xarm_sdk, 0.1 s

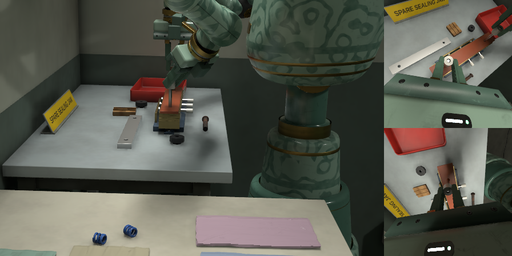R 328 -194 925, 1 -1 -100, -100 0 -1, 20. L 322 -1 921, 51 -49 -70, -69 -73 1, 19. Base. Camera 249 1390 1202, 2 -96 -27, -100 -2 3
right.set_servo_cartesian([328.1, -194.0, 925.4, -179.6, -0.3, -89.8])
right.set_gripper_position(151)
left.set_servo_cartesian([321.9, -1.2, 921.5, 179.5, -45.3, -43.0])
left.set_gripper_position(149)
base.move(0.0, 0.0, 0.0)

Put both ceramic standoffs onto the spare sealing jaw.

right.set_servo_cartesian([327.5, -194.4, 918.0, -179.6, -0.2, -89.8])
right.set_gripper_position(0)
left.set_servo_cartesian([322.3, -1.3, 914.1, 179.5, -45.2, -42.9])
left.set_gripper_position(0)
